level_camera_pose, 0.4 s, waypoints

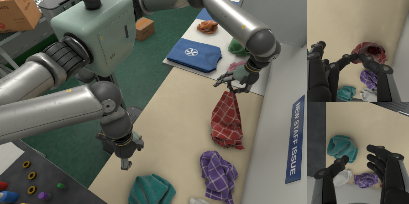R -107 587 191, 1 100 -2, 16 1 99, 40, tips 0 -30 145, 23 28 147, 0 28 147, -23 29 147. L 340 588 484, -9 99 11, 82 14 -56, 0, tips 0 11 144, 23 -77 145, 0 -6 144, -23 -77 145. Base. Camera 1592, -4 81 59, 100 4 0
R473647298501600498516501599040t500500500i500500500m500500500r500500500 L585647371491599511582514444000t500500500i500500500m500500500r500500500 B500500500

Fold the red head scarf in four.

R473647298501600498516502599040 L581639373482598507594519472000t500490496m500511495
